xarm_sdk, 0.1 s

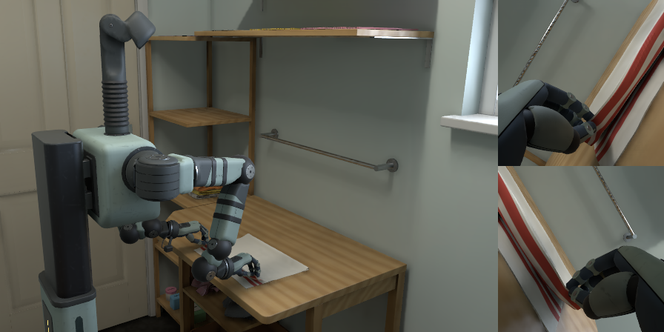R 400 -140 33, 63 -2 -78, 76 22 61, 0, tips 12 42 100, 19 47 104, 3 48 104, -11 43 102. L 397 153 32, 61 0 -79, -77 21 -60, 0, tips 14 -39 102, 19 -48 105, 4 -46 104, -10 -43 102. Base. Camera -378 -1246 726, 55 80 -25, 83 -56 1
right.set_servo_cartesian([399.5, -140.2, 32.6, 142.0, 8.8, 99.5])
right.set_gripper_position(0)
right.move_thumb(12.4, 41.7, 100.3)
right.move_index(18.5, 46.6, 104.4)
right.move_middle(3.1, 47.7, 104.3)
right.move_ring(-10.5, 43.4, 102.2)
left.set_servo_cartesian([396.8, 153.1, 32.4, -143.0, 7.2, -99.6])
left.set_gripper_position(0)
left.move_thumb(14.2, -38.8, 101.5)
left.move_index(19.1, -48.3, 105.0)
left.move_middle(3.6, -46.1, 103.9)
left.move_ring(-10.4, -43.3, 102.1)
base.move(0.0, 0.0, 0.0)

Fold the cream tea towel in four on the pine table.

right.set_servo_cartesian([394.4, -139.7, 28.7, 140.6, 9.0, 99.6])
right.move_thumb(14.8, 51.2, 95.5)
right.move_index(17.1, 36.3, 99.9)
right.move_middle(3.7, 42.9, 102.0)
left.set_servo_cartesian([392.0, 153.3, 28.9, -141.5, 7.5, -99.4])
left.move_thumb(15.3, -51.4, 95.5)
left.move_index(16.6, -36.6, 100.4)
left.move_middle(4.1, -43.1, 102.7)
left.move_ring(-10.4, -43.6, 102.1)
